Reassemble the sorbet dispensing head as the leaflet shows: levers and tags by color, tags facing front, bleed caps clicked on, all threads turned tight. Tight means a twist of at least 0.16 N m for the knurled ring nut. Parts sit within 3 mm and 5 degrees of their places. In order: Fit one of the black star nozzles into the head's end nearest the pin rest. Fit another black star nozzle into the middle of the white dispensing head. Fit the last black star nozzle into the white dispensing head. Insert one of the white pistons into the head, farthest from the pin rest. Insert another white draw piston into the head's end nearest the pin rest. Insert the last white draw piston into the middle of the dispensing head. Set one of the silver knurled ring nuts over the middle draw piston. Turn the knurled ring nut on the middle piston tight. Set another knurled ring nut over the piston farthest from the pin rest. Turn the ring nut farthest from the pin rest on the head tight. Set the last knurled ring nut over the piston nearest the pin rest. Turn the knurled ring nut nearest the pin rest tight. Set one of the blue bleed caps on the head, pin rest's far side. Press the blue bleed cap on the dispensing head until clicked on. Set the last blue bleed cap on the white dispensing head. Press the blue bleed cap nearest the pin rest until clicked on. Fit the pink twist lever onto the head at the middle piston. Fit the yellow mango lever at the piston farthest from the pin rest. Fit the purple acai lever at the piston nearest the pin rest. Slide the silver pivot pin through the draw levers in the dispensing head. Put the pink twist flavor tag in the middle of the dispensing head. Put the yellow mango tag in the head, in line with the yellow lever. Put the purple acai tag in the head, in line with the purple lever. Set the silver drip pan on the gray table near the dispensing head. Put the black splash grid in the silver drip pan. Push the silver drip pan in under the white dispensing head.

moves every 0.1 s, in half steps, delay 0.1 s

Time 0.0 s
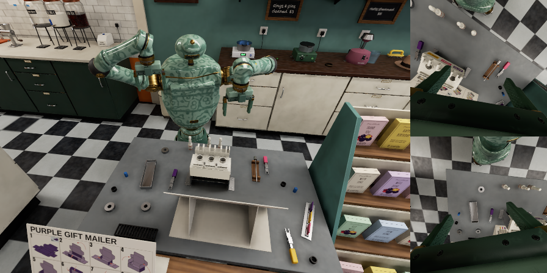C542 R438619468501600500598499519110e376597482 L542638443500600500598500519110e585600498

hold
R500494503 L500494503
R499484504e499480510 L499482504e494474509
R499470504e497462517 L499468504e490454516
R499456507497500500500e499450521 L499454504497500500500e486444517
R500448506e502446521 L499448504e485446516
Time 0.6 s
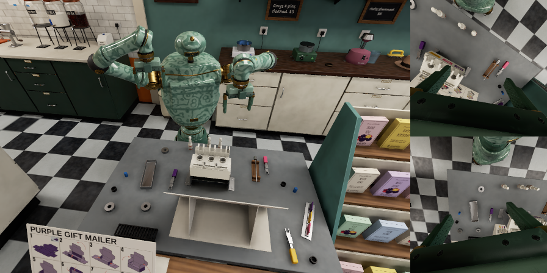C542 R438614468501600500598499519110e376592484 L542633443500600500598500519110e584595500

R500446500e503446520 L501446501e485446513
R500452500e502450516 L500452500e486452509
R500458500e501454513 L500458500e487456507
R500460500e501456513 L500460500e489458506
R500460500e501456513 L500460500e490460507
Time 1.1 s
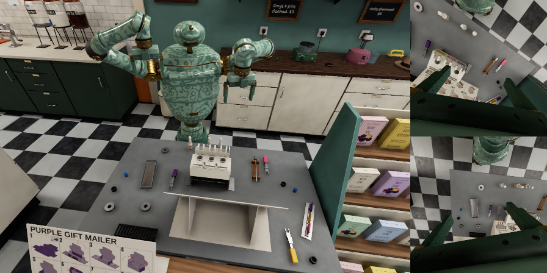C542 R438601468501600499598500519110e376578489 L542620443500600499598500519110e580581503

R501458501e501456513 L500460500e489460506
R501462501e501460510 L499464501e492462506
R500464500e500460508 L499462501e490462504
R500464500e501458510 L500462500e492464503
R500462500e501454513 L501464499e492464503
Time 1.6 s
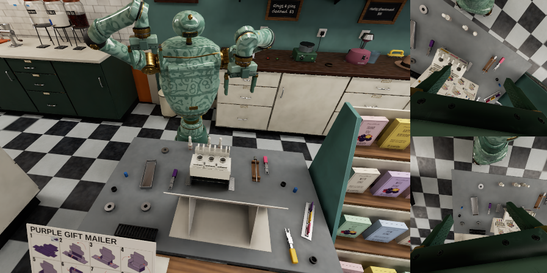C542 R438591468501600499598500520110e377567492 L542609443500600499598500519110e577571505

R500464500e500452514 L500466500500500500500e492464503
R501470499500500500500e499456513 L500472500e494468500
R500484497e499470507 L500484500e497480500
L501496499500500500500
hold
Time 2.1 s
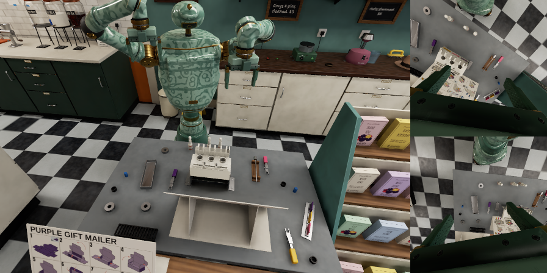C542 R438584468501600499598500520110e377556495 L542603443500600499598500519110e575562506

hold
R500496503500500500500 L499496501500500500500
hold
L500498503 B500501498
B501506492
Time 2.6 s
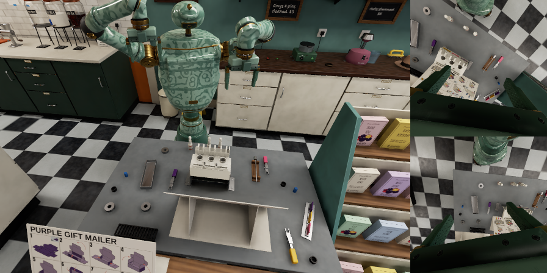C542 R438584468501600499598500520110e377556495 L542603443500600500598500519110e575562505

B502512483
B503518474
B504524465
B505530457
B507536449
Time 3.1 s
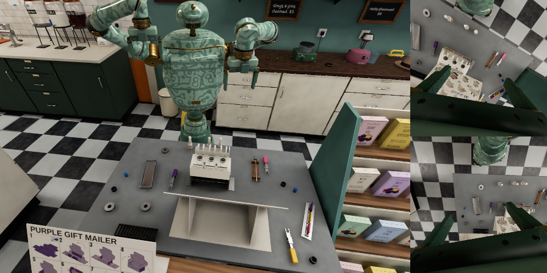C542 R438584472501600499599499511110e380556502 L540603438500600500599500510110e578562499

B508541442
B509545436
B510548430
B511551425
B511554422
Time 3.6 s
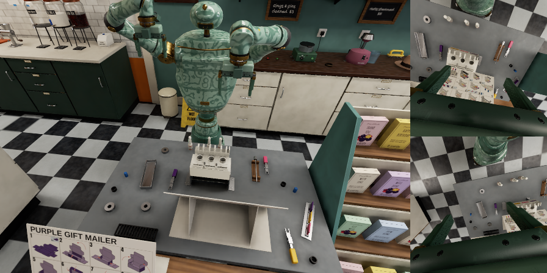C542 R442584482500600499599499487110e391556524 L533603425500600500599500487110e584562477

B512556420
B513557418
B513557418
B512557417
B512556418
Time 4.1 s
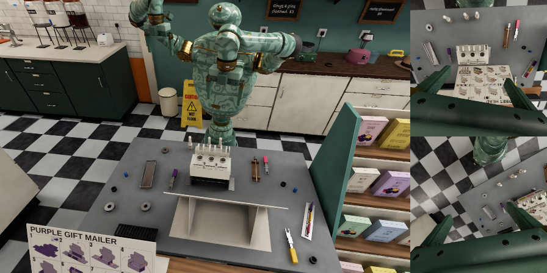C542 R450584493500600499591500458110e414556549 L520603412500600500591500458110e584562446

B512555421
R500500500 B511553425
B510549429
B510545434
B509541440
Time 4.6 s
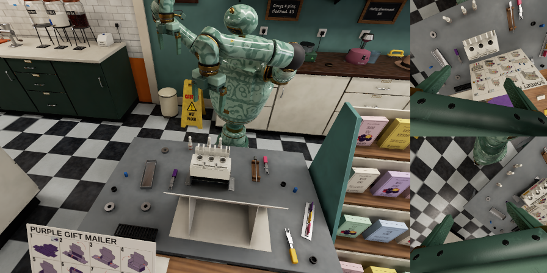C542 R461584501500600499575500434110e442556565 L504603403500600500575500434110e575562418

B507537447
B505532454
B504527463
B504521471
B503514480
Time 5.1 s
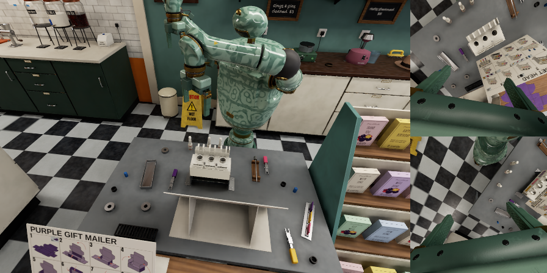C542 R468584504500600499563500422110e462556571 L494603401500600500562500422110e565562401

B501507488
hold
hold
hold
hold
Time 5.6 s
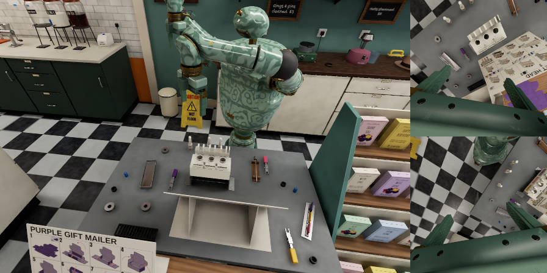C542 R469584505500600499560499420110e466556572 L492603401500600500560500420110e563562398

hold
hold
hold
L515506490500504500500
L532514476501510499500
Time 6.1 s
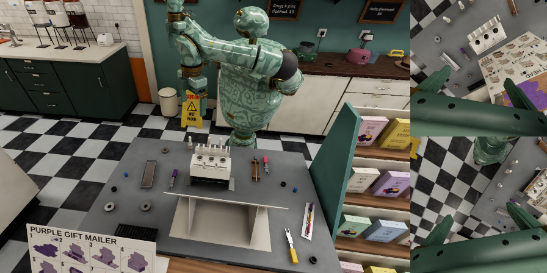C542 R469584505500600499560500420110e466556572 L492603401500600500560500420110e563562398

L555524459501518496500
L570532446503524494496
L579538440503526494500
L580538439503526494495
L580538439503526494500
